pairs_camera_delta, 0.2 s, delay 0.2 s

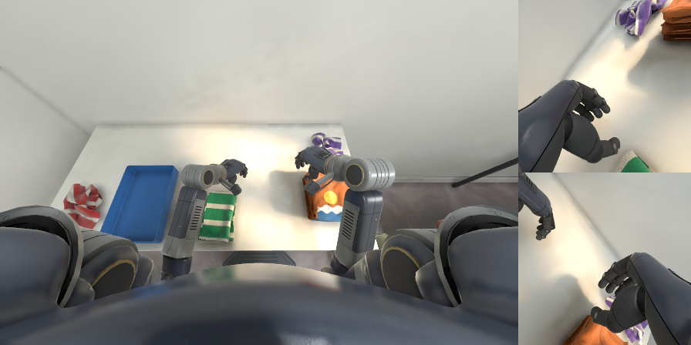R 147 -5 571, -4 40 92, -42 -84 34, 30, tips 15 24 124, 21 69 126, 4 69 126, -13 70 121, -27 72 109. L -79 30 695, 8 49 87, -52 77 -38, 40, tips 15 -19 124, 21 -74 126, 4 -74 125, -12 -75 121, -28 -77 109. Base. Head 0 62. Camera 745, 0 -47 -88

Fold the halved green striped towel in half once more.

R: position x=+0 y=+0 z=+0 grip=+1 thumb thumb_x=+0 thumb_y=+0 thumb_z=+0 index index_x=+0 index_y=+0 index_z=-1 middle middle_x=+0 middle_y=+0 middle_z=+0 ring ring_x=+0 ring_y=+0 ring_z=+0 little little_x=+0 little_y=+0 little_z=+0 | L: position x=-68 y=-18 z=-7 rotation rx=-10.1 ry=-14.2 rz=-12.1 grip=+1 thumb thumb_x=+0 thumb_y=+0 thumb_z=+0 index index_x=+0 index_y=+0 index_z=+0 middle middle_x=+0 middle_y=+0 middle_z=+0 ring ring_x=+0 ring_y=+0 ring_z=+0 little little_x=+0 little_y=+0 little_z=+0 | base forward=+0 left=+0 turn_left=+0.0
